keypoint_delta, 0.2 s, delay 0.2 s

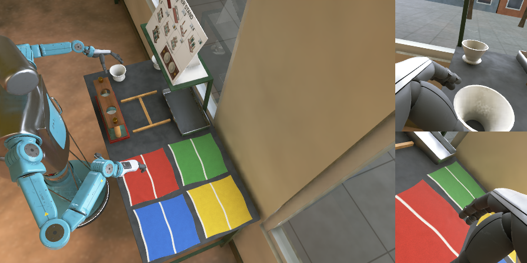R -164 1326 532, 0 100 0, 89 0 46, 87, tips 15 -4 124, 21 97 126, 4 97 125. L -347 1425 1236, 57 64 -51, -67 0 -74, 96, tips 15 12 123, 21 -105 124, 4 -106 126. Base. Camera 1500, 9 86 50, 99 -10 0

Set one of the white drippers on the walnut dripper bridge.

R500500500496499498504500502t500500500i500501500m500500500 L506508495500499499500499500t500500500i500499499m500500500 B500500500
